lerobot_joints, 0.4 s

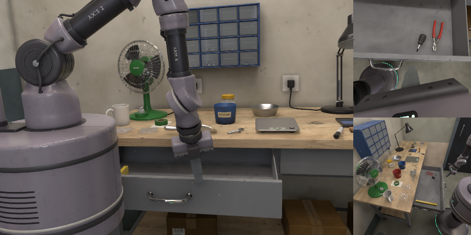R joints 77 49 127 -75 -20 -7, 185 -349 131, 31 -6 -95, 24 -96 13, 0. Torso joints 160. Camera -740 -514 520, 95 23 -21, 22 -97 -6
{"j1.pos": 77.3, "j2.pos": 49.1, "j3.pos": 126.7, "j4.pos": -74.6, "j5.pos": -19.7, "j6.pos": -7.4, "grip.pos": 0, "t1.pos": 160.4}

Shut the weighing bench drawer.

{"j1.pos": 82.1, "j2.pos": 65.3, "j3.pos": 116.3, "j4.pos": -69.4, "j5.pos": -27.1, "j6.pos": -0.5, "grip.pos": 0, "t1.pos": 160.4}
